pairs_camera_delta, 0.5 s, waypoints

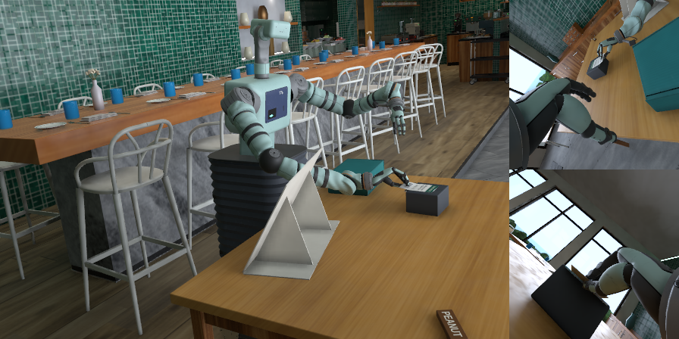R 532 52 1752, 86 49 -12, 42 -82 -38, 0, tips 13 33 104, 18 43 106, 4 43 105. L 604 -156 2095, 10 99 13, -2 -13 99, 70, tips 13 2 104, 18 -81 106, 4 -81 105. Base. Camera 642, -10 -96 -26

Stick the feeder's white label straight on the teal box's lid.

R: position x=-6 y=-10 z=+2 rotation rx=+0.0 ry=-0.1 rz=+0.2 thumb thumb_x=+1 thumb_y=+10 thumb_z=-4 index index_x=-1 index_y=-5 index_z=-3 middle middle_x=+1 middle_y=-2 middle_z=-1 | L: position x=+0 y=+0 z=+0 grip=-1 thumb thumb_x=+0 thumb_y=+0 thumb_z=+0 index index_x=+1 index_y=+1 index_z=+0 middle middle_x=+0 middle_y=+0 middle_z=+0 | base forward=+0 left=+0 turn_left=+0.0
